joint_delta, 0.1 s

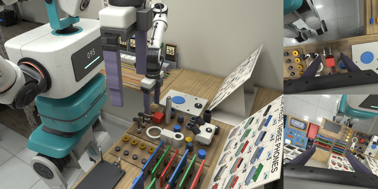R joints 157 35 -125 89 -39 103 -137, 383 -217 1256, 0 0 -100, 0 100 0, 128. L joints 104 52 -118 136 84 -72 71, 308 197 880, 0 1 -100, 19 98 1, 82. Torso joints 368. Base. Camera 551 -603 1503, -29 78 -55, 94 33 -2

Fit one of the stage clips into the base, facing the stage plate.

L481497492498473513512500 B500500500
